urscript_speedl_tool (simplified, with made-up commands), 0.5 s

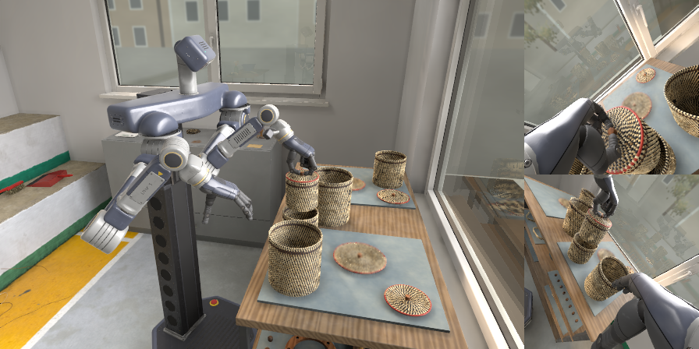R -104 490 867, 3 100 1, 96 -3 28, 96, tips 15 -12 123, 21 106 124, 4 106 125, -13 107 122, -28 104 102. L 134 478 1118, 6 100 -2, -95 7 31, 2, tips 19 -34 106, 18 -57 108, 7 -45 63, -10 -43 56, -22 -42 51. Base. Camera 752, 0 39 92, 100 1 0

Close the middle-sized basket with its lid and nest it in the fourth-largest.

right: speedl(in_tool([0.000, 0.000, 0.000, 0.00, 0.00, 0.00]), a=5)
right: rq_move(0)
right: set_thumb([0.000, 0.000, 0.000])
right: set_index([0.000, 0.000, 0.000])
right: set_middle([0.000, 0.000, 0.000])
right: set_ring([0.000, 0.000, 0.000])
right: set_little([0.000, 0.000, 0.000])
left: speedl(in_tool([0.000, 0.000, 0.000, 0.00, -0.01, 0.01]), a=5)
left: rq_move(255)
left: set_thumb([0.000, 0.000, 0.000])
left: set_index([0.000, 0.000, 0.000])
left: set_middle([0.000, 0.000, 0.000])
left: set_ring([0.000, 0.000, 0.000])
left: set_little([0.000, 0.000, 0.000])
set_base([0.000, 0.000, 0.000])
